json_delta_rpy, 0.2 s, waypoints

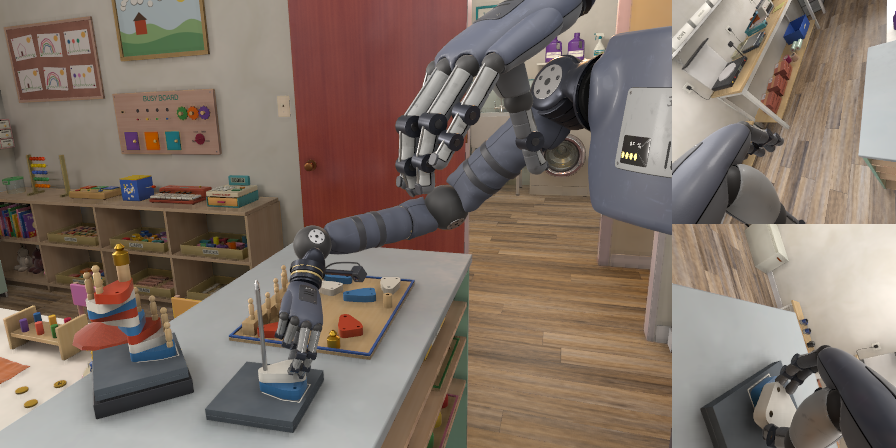R 582 -277 65, 41 6 -91, 11 99 12, 43, tips 15 18 124, 24 77 126, 7 75 125, -10 43 56, -22 42 51. L 520 178 465, 0 0 -100, -100 0 0, 96, tips 15 12 123, 21 -106 124, 4 -106 125, -13 -107 122, -28 -104 102. Base. Camera 760 546 541, -30 -92 -26, -95 32 -5

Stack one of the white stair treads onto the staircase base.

{"right": {"position": {"x": -1.2, "y": -0.2, "z": -2.3}, "rotation": {"roll": 0.0, "pitch": 0.3, "yaw": 0.1}, "grip": 0.47, "thumb": {"thumb_x": 0.0, "thumb_y": -2.0, "thumb_z": 0.0}, "index": {"index_x": 0.0, "index_y": 2.0, "index_z": 0.0}, "middle": {"middle_x": 0.0, "middle_y": 2.0, "middle_z": 0.0}, "ring": {"ring_x": 0.0, "ring_y": 0.1, "ring_z": 0.1}, "little": {"little_x": 0.7, "little_y": -0.9, "little_z": 0.6}}, "left": {"position": {"x": -1.2, "y": 0.9, "z": 0.7}}}
